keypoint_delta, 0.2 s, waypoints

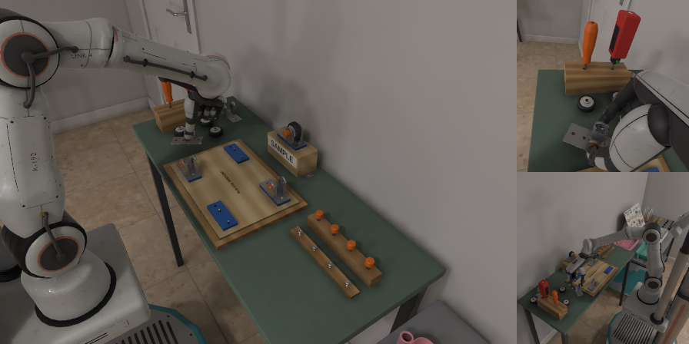R -229 581 948, -36 93 0, 3 1 100, 23, tips 21 35 177, 21 95 178, 9 64 89, -14 61 79, -31 60 72. Base. Camera 665, -2 62 78, 100 3 0

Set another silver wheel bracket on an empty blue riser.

R556490464498500549518500515t502525494i504475492m500499500r500500500l501499500 B500500500
